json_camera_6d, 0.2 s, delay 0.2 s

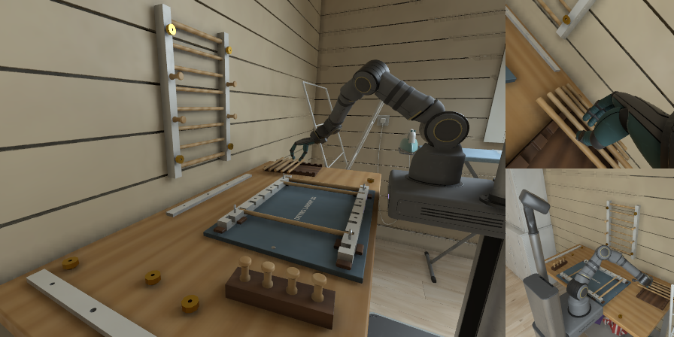R 210 -50 1177, -23 92 32, -90 -33 29, 18, tips 12 24 104, 18 55 105, 4 55 105. Base. Camera 309, 0 -97 -24
{"arm": {"position": [0.210, -0.050, 1.177], "rotation": [-0.374, 0.220, -0.901, -0.898, -0.330, 0.292], "gripper": 0.018, "thumb": [0.012, 0.024, 0.104], "index": [0.018, 0.055, 0.105], "middle": [0.004, 0.055, 0.105]}, "base": [0.000, 0.000, 0.000]}

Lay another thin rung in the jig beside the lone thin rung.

{"arm": {"position": [0.221, -0.041, 1.238], "rotation": [-0.419, 0.217, -0.882, -0.876, -0.351, 0.330], "gripper": 0.018, "thumb": [0.012, 0.024, 0.105], "index": [0.018, 0.055, 0.105], "middle": [0.004, 0.055, 0.105]}, "base": [0.000, 0.000, 0.000]}
